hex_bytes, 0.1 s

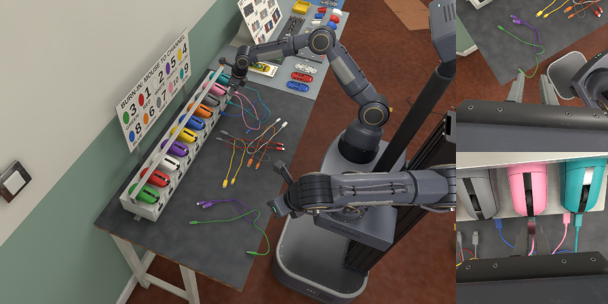R 40 1083 1187, -20 98 9, 38 -1 92, 11. L 156 842 467, -21 91 35, 85 0 52, 26. Base. Camera 1187, 2 79 61, 100 -2 0

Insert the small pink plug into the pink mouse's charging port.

8147FF803800800800FFF800800800800800800C48800800800
